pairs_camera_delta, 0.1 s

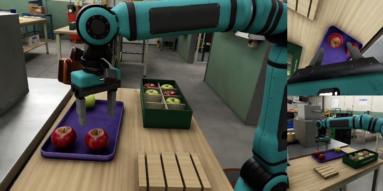R -119 52 548, -7 92 39, -72 22 -66, 73. Camera 1238, 8 -92 -39

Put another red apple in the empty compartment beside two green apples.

position x=-1 y=+3 z=+0 rotation rx=-0.2 ry=+0.0 rz=+0.1
